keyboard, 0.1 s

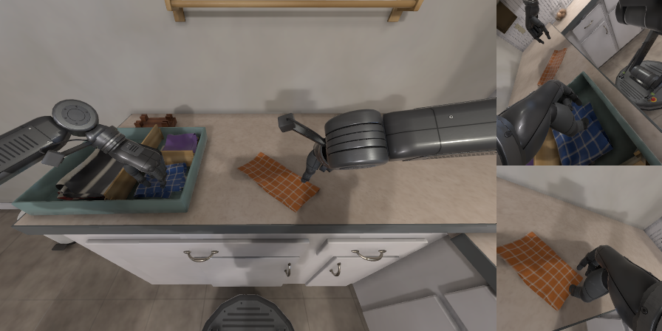R 160 322 309, -13 98 12, 49 -4 87, 21, tips 15 22 124, 16 72 126, 6 44 74, -10 41 66, -21 39 59. L -273 375 311, 1 100 0, -100 1 9, 17, tips 15 -25 124, 15 -70 126, 7 -43 74, -10 -40 66, -22 -39 60. Base. Head 0 42. Camera 434, 0 69 72, 100 0 0

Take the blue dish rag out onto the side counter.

R> x1 L> a1 f6 e1 x1
